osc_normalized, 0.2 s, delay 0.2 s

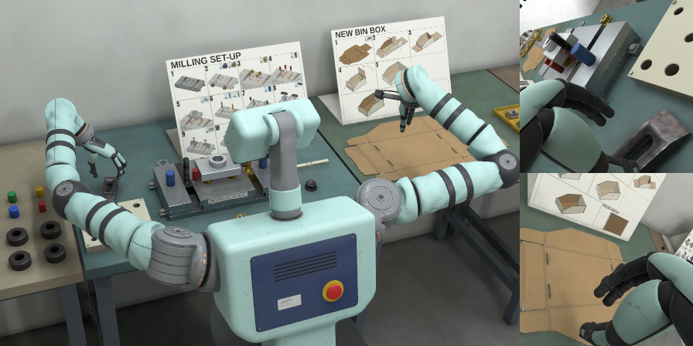R 420 -478 203, 0 0 -100, 71 -70 0, 28, tips 13 19 105, 20 59 105, 6 60 105. L 622 292 66, 0 -1 -100, 32 95 -1, 49, tips 13 -8 105, 20 -70 105, 6 -71 105. Base. Camera -815 448 1135, 74 -31 -60, -35 -93 4

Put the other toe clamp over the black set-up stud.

[0.000, 0.000, 0.000, 0.000, 0.000, 0.000, 0.30, 0.000, 0.000, 0.000, 0.000, 0.000, 0.000, 0.000, 0.000, 0.000, 0.000, 0.000, 0.000, 0.000, 0.000, 0.000, -0.24, 0.000, 0.000, 0.000, 0.000, 0.000, 0.000, 0.000, 0.000, 0.000, 0.000, 0.000, 0.000]
